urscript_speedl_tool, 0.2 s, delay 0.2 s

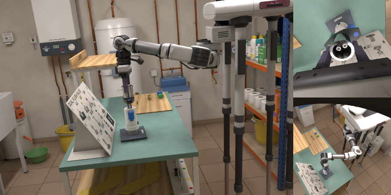R -128 322 1310, -1 100 -1, -10 -1 -100, 55. Base. Camera 572, -3 28 96, 100 10 0

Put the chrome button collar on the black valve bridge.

speedl(in_tool([0.000, 0.002, 0.000, 0.00, 0.00, 0.00]), a=5)
rq_move(99)
set_base([0.000, 0.000, 0.00])
